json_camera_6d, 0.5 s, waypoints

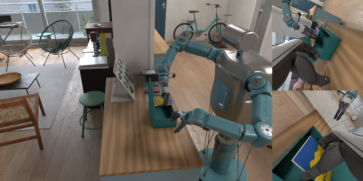R 192 69 1393, -11 86 49, 8 50 -86, 87, tips 15 -4 125, 21 98 127, 4 97 125. L 212 194 1116, -43 69 58, 1 65 -76, 62, tips 15 -8 124, 21 -85 125, 4 -86 125. Base. Camera 1737, -2 -86 -50
{"right": {"position": [0.192, 0.069, 1.393], "rotation": [0.990, 0.056, 0.129, 0.084, 0.502, -0.861], "gripper": 0.087, "thumb": [0.015, -0.004, 0.125], "index": [0.021, 0.098, 0.127], "middle": [0.004, 0.097, 0.125]}, "left": {"position": [0.212, 0.194, 1.116], "rotation": [0.901, 0.322, 0.291, 0.014, 0.648, -0.761], "gripper": 0.062, "thumb": [0.015, -0.008, 0.124], "index": [0.021, -0.085, 0.125], "middle": [0.004, -0.086, 0.125]}, "base": [0.000, 0.000, 0.000]}

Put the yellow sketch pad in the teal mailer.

{"right": {"position": [0.195, 0.103, 1.336], "rotation": [0.990, 0.061, 0.131, 0.084, 0.497, -0.864], "gripper": 0.072, "thumb": [0.015, 0.011, 0.127], "index": [0.021, 0.092, 0.128], "middle": [0.004, 0.089, 0.125]}, "left": {"position": [0.212, 0.194, 1.116], "rotation": [0.901, 0.323, 0.291, 0.013, 0.649, -0.761], "gripper": 0.063, "thumb": [0.015, -0.008, 0.124], "index": [0.022, -0.085, 0.125], "middle": [0.004, -0.086, 0.125]}, "base": [0.000, 0.000, 0.000]}
